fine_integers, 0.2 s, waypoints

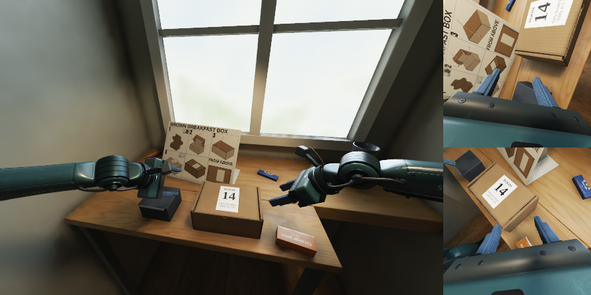R 482 -103 1091, 34 56 -76, 86 -51 0, 70. L 488 241 1087, 68 -31 -66, -71 -6 -70, 70. Base. Camera 119 15 1429, 87 15 -46, 17 -99 0
48218,-10321,109088,-23185,-13151,-8612,7010,48805,24066,108655,-17847,19049,-10819,6971,0,0,0

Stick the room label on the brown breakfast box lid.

48105,-12202,109535,-23633,-12610,-8752,7010,48799,24075,108633,-17766,19009,-10796,6971,-5,21,2
